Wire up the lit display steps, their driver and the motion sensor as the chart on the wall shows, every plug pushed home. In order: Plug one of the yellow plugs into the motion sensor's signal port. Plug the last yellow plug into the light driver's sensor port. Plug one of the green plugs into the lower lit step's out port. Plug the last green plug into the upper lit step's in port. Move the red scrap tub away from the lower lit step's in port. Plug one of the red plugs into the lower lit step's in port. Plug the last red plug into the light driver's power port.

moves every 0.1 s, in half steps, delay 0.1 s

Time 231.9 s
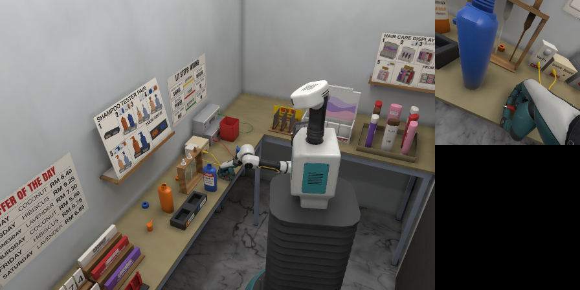C535 R494821623487597479413499549001t518534606i518557608m507544568r490540560l479540554e598795609

Rt500493500i499509499m500500502r500500501l500500501
Rt499491502i498510500m500500502r500500502l500500502
Rt499491502i499506501m500500502
Rt499493501m500500503r500500502l500500502
Rr500500502
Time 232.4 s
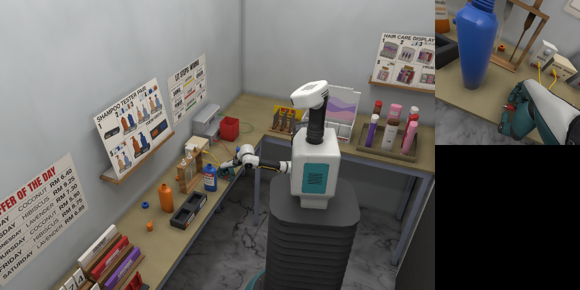C535 R493821623487597479413499549014t518526606i517567607m507544572r490540563l479540557e598795609

R499498498r500500502l500500501
R500496500500496500500t499498501r500500502l500500501
R500494506500484500500t499502501l500499501
R502494512500474500500t500504500
R504494516500470500500t500501500i500499500
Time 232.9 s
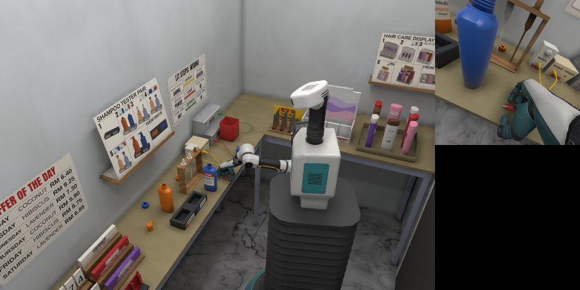C535 R494821623489597478411500545018t517522607i517567608m507544574r490540566l478540559e599793613

R502496512500474500500t500504498i500496498m500500499r500500499l501500499
R500496506t500501500i500499500m500500501r499500500l501500500
Rt500502500i500501500
Rr500500501l500500501
hold
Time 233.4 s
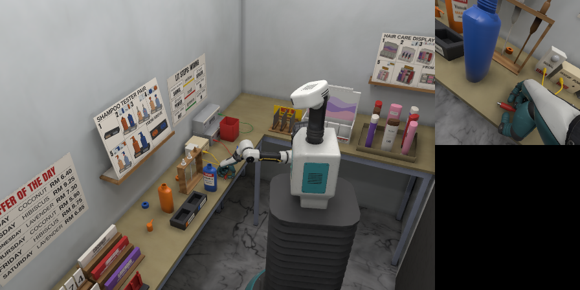C535 R494820626493597477404500530013t517526606i517565607m507543574r490540566l479539559e601786624

hold
R497502499
R497506497500498500500
R496504495
hold
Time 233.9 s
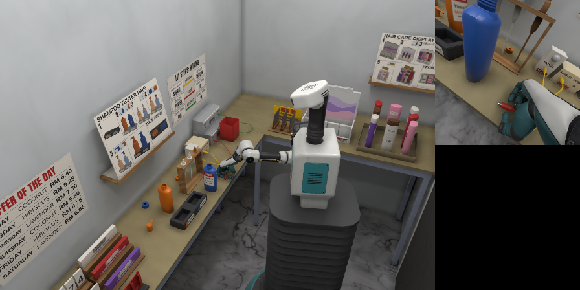C535 R494821626492597477404500529013t517527606i517567607m507544575r490540567l479539560e600787624

hold
Rt501500501
hold
Rt501505501i500496501
hold
Ri500495500
Ri501495500
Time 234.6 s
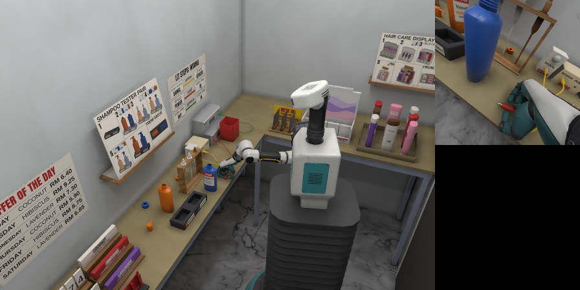C535 R494821626493597477404500529009t518530606i518564608m507544575r490540567l479539560e600787624

R499500498i501495500
Rt500502500i501495500
Rt500503500i501495500
Rt499504500i500495500
Rt500501499i500498499m500500499r500500499
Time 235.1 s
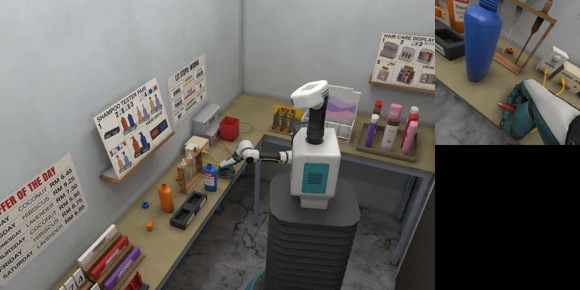C535 R494821626493597476404500529002t518533607i519557608m507544575r490540567l479539560e600787624

Rt500504497i501495496m500500497r500500497l500500498
Rt501508495i502492494l501500497
Rm500500497r500500497
Rt501506498i501493497m500500497r500500497l501501497
Rt500503500i500496499m500500497r500500497
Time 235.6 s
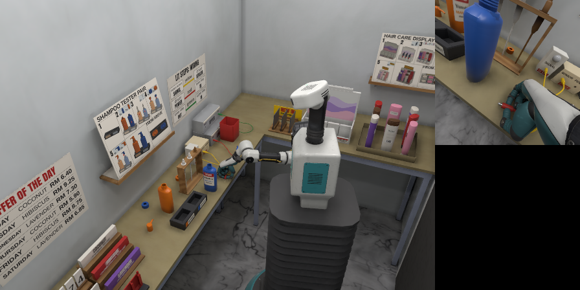C535 R494821626493597476404500529000t518535605i519556607m507544572r490540563l479539557e600787624

Rm500500497r500500497l500500498
Rt500504499i500495498m500500497r500500497l500500498
R499494498t501508496i501491495m500500497r500501498l500500498
R499486498t502512493i503487492m500500497r500501498l500501498
R497474499499500498500t501510495i502489494m500500497r500501498l500501498
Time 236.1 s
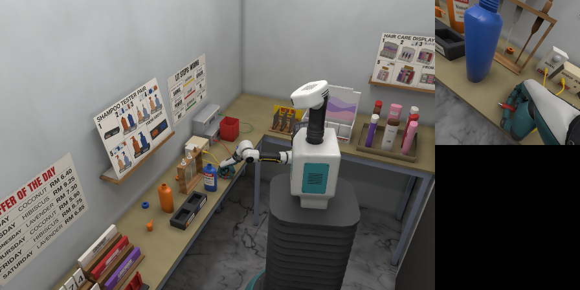C535 R494821626493597476404500529000t518534606i519556608m507544567r490540559l479540554e600787624

R497466499500502494500t501508496i502492495
R490462502499518492500m500501498r499501498l500501499
R482462504499538492500l500501499
R474462505497550493500i501491495r499501499
R469460509497554493500t501510495i501489494r500502499
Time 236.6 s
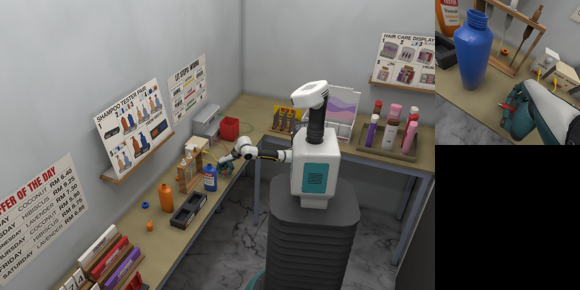C535 R492814626494597476409504540000t518535606i520555608m507545563r490541556l478542551e595788623

R466456513497554493500t502513493i502488492
R464452518497554491500t502514492i502486490
R463450522495554491500t503516491i502485489
R461450527495554493500t503518490i503483489
R461452534495554493500
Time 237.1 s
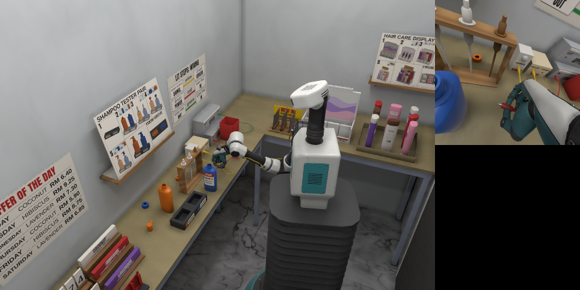C535 R484803630489597476437512577000t518535606i519555607m507545563r490543556l478542551e573795609

R462456542495554493500
R468464552494554496500
R474474563494554496500
R486486571492554496500t502515492i503486491
R495500572493554498500t502510495i502490494m500501499
